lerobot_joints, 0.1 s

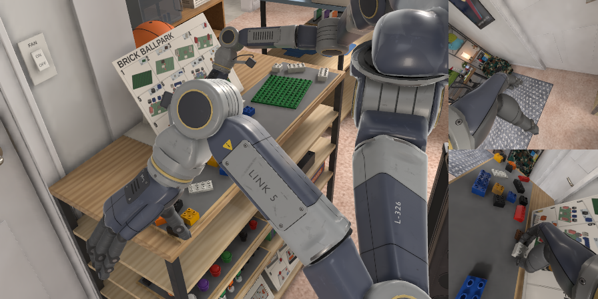R joints 55 55 -70 54 86 -70 -74, 547 -324 36, 0 0 -100, 49 87 0, 26, tips 15 26 124, 23 67 125, 6 68 125, -10 42 57, -22 41 52. L joints 85 71 -61 119 53 -102 49, 402 410 296, 0 0 -100, -82 -57 0, 96, tips 15 12 123, 21 -106 124, 4 -106 125, -13 -107 122, -28 -104 102. Torso joints 687. Base. Camera 144 747 755, 27 -75 -60, -96 -28 -9
{"right_j1.pos": 55.3, "right_j2.pos": 54.8, "right_j3.pos": -70.0, "right_j4.pos": 54.4, "right_j5.pos": 86.1, "right_j6.pos": -70.4, "right_j7.pos": -73.9, "right_grip.pos": 27, "right_thumb_x.pos": 14.8, "right_thumb_y.pos": 26.2, "right_thumb_z.pos": 124.2, "right_index_x.pos": 23.2, "right_index_y.pos": 67.0, "right_index_z.pos": 125.5, "right_middle_x.pos": 6.1, "right_middle_y.pos": 67.6, "right_middle_z.pos": 124.9, "right_ring_x.pos": -10.0, "right_ring_y.pos": 41.6, "right_ring_z.pos": 56.7, "right_little_x.pos": -21.6, "right_little_y.pos": 41.2, "right_little_z.pos": 51.6, "left_j1.pos": 85.4, "left_j2.pos": 70.9, "left_j3.pos": -61.2, "left_j4.pos": 119.2, "left_j5.pos": 52.6, "left_j6.pos": -101.9, "left_j7.pos": 48.6, "left_grip.pos": 100, "left_thumb_x.pos": 15.1, "left_thumb_y.pos": 12.0, "left_thumb_z.pos": 123.1, "left_index_x.pos": 21.1, "left_index_y.pos": -105.7, "left_index_z.pos": 124.2, "left_middle_x.pos": 4.0, "left_middle_y.pos": -106.2, "left_middle_z.pos": 125.3, "left_ring_x.pos": -12.5, "left_ring_y.pos": -106.9, "left_ring_z.pos": 121.5, "left_little_x.pos": -28.1, "left_little_y.pos": -104.4, "left_little_z.pos": 102.2, "t1.pos": 687.1, "forward.pos": 0.0, "left.pos": 0.0, "turn_left.pos": 0.0}

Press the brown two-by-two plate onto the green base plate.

{"right_j1.pos": 58.7, "right_j2.pos": 55.1, "right_j3.pos": -70.5, "right_j4.pos": 57.1, "right_j5.pos": 86.2, "right_j6.pos": -72.2, "right_j7.pos": -73.8, "right_grip.pos": 12, "right_thumb_x.pos": 17.1, "right_thumb_y.pos": 49.2, "right_thumb_z.pos": 117.0, "right_index_x.pos": 21.7, "right_index_y.pos": 54.1, "right_index_z.pos": 121.6, "right_middle_x.pos": 6.1, "right_middle_y.pos": 57.5, "right_middle_z.pos": 121.3, "right_ring_x.pos": -10.5, "right_ring_y.pos": 42.0, "right_ring_z.pos": 55.9, "right_little_x.pos": -21.4, "right_little_y.pos": 41.5, "right_little_z.pos": 50.8, "left_j1.pos": 85.4, "left_j2.pos": 70.9, "left_j3.pos": -61.1, "left_j4.pos": 119.3, "left_j5.pos": 52.7, "left_j6.pos": -101.9, "left_j7.pos": 48.7, "left_grip.pos": 100, "left_thumb_x.pos": 15.1, "left_thumb_y.pos": 12.0, "left_thumb_z.pos": 123.1, "left_index_x.pos": 21.1, "left_index_y.pos": -105.7, "left_index_z.pos": 124.2, "left_middle_x.pos": 4.0, "left_middle_y.pos": -106.2, "left_middle_z.pos": 125.3, "left_ring_x.pos": -12.5, "left_ring_y.pos": -106.9, "left_ring_z.pos": 121.5, "left_little_x.pos": -28.1, "left_little_y.pos": -104.4, "left_little_z.pos": 102.2, "t1.pos": 686.9, "forward.pos": 0.0, "left.pos": 0.0, "turn_left.pos": 0.0}
